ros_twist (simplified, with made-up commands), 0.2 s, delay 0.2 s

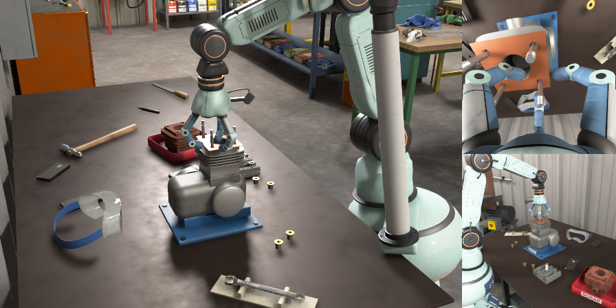R 329 239 211, 0 -3 -100, -5 100 -2, 47, tips 0 -32 132, 28 16 133, -27 15 132. Base. Camera -109 1301 711, 32 -85 -41, -94 -35 0

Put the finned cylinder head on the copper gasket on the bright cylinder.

twist: {linear: {x: 0.000, y: 0.001, z: 0.116}, angular: {x: 0.00, y: 0.00, z: 0.00}}
gripper: {position: 0.048}
thumb: {thumb_x: 0.000, thumb_y: 0.000, thumb_z: 0.000}
index: {index_x: 0.000, index_y: 0.000, index_z: 0.000}
middle: {middle_x: 0.000, middle_y: 0.000, middle_z: 0.000}
cmd_vel: {linear: {x: 0.000, y: 0.000}, angular: {z: 0.00}}
